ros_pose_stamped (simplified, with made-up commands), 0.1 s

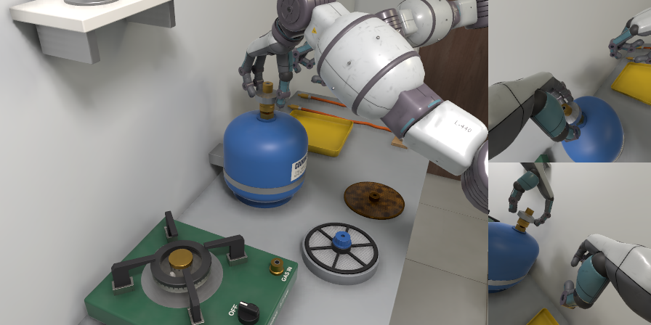R 840 -83 227, 49 20 -85, 78 32 53, 23, tips 24 28 133, 25 88 135, 8 54 93. L 879 160 277, 0 0 -100, -86 52 0, 61, tips 21 -17 153, 34 -98 155, 9 -98 155. Base. Camera 641 1061 700, 26 -79 -55, -95 -31 1
right_pose: {position: {x: 0.8403, y: -0.0834, z: 0.2272}, orientation: {x: 0.536, y: 0.798, z: 0.229, w: 0.155}}
right_gripper: {position: 0.0228}
right_thumb: {thumb_x: 0.0236, thumb_y: 0.0282, thumb_z: 0.1330}
right_index: {index_x: 0.0249, index_y: 0.0885, index_z: 0.1353}
right_middle: {middle_x: 0.0085, middle_y: 0.0543, middle_z: 0.0929}
left_pose: {position: {x: 0.8788, y: 0.1596, z: 0.2767}, orientation: {x: 0.491, y: -0.871, z: 0.001, w: 0.003}}
left_gripper: {position: 0.0607}
left_thumb: {thumb_x: 0.0213, thumb_y: -0.0171, thumb_z: 0.1535}
left_index: {index_x: 0.0341, index_y: -0.0981, index_z: 0.1549}
left_middle: {middle_x: 0.0089, middle_y: -0.0983, middle_z: 0.1546}
base: {forward: 0.0000, left: 0.0000, turn_left: 0.000}

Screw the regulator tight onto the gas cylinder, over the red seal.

right_pose: {position: {x: 0.8411, y: -0.0839, z: 0.2262}, orientation: {x: 0.535, y: 0.798, z: 0.228, w: 0.154}}
right_gripper: {position: 0.0231}
right_thumb: {thumb_x: 0.0240, thumb_y: 0.0273, thumb_z: 0.1323}
right_index: {index_x: 0.0247, index_y: 0.0879, index_z: 0.1346}
right_middle: {middle_x: 0.0085, middle_y: 0.0543, middle_z: 0.0931}
left_pose: {position: {x: 0.8794, y: 0.1588, z: 0.2764}, orientation: {x: 0.651, y: -0.759, z: 0.002, w: -0.001}}
left_gripper: {position: 0.0604}
left_thumb: {thumb_x: 0.0210, thumb_y: -0.0173, thumb_z: 0.1536}
left_index: {index_x: 0.0341, index_y: -0.0982, index_z: 0.1549}
base: {forward: 0.0002, left: -0.0001, turn_left: 0.000}
